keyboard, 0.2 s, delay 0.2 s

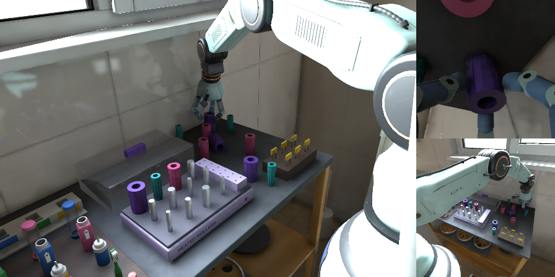R -16 456 1056, -8 96 27, -71 -24 66, 40, tips 0 -28 147, 24 14 146, -24 14 146. Base. Camera 1272, -2 46 89, 100 5 0

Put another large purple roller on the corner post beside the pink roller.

> r1 x21 thumb 0 6 -3 index -7 -4 -4 middle 10 -5 -4
